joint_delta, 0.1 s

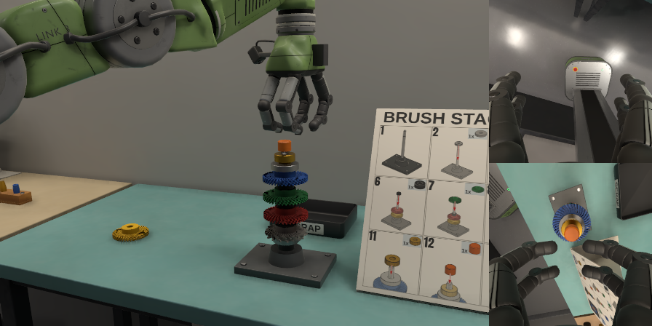R joints 41 30 64 21 117 152 110, 490 -552 238, -1 1 -100, 83 -56 -1, 29, tips 18 -23 131, 18 22 131, -18 22 131, -18 -23 131. L joints -4 -61 96 84 105 165 -161, 345 176 166, 0 0 -100, 0 -100 0, 126, tips 18 74 147, 18 -74 147, -18 -74 147, -18 74 147. Torso joints 735. Base. Camera -233 -551 360, 97 11 -23, 11 -99 -4

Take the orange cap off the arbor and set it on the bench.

R496488465539519477523499t500500500i500500500m500500500r500501500 B500500500
